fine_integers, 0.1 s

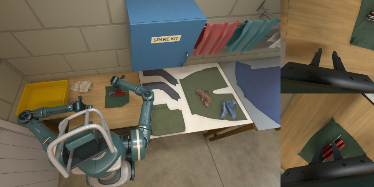R 583 -85 62, 26 -6 -96, -51 -86 -8, 29. L 364 167 93, 26 1 -97, 1 -100 -1, 34. Base. Camera -56 -201 1080, 49 -6 -87, -9 -100 2
58339,-8466,6185,-29892,8376,-4246,2865,36413,16747,9284,-31053,-194,-4067,3430,0,0,0

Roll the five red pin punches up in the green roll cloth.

58909,-9540,6275,-30384,6076,-4698,2865,36408,16738,9284,-31050,-194,-4067,3430,-2,0,0
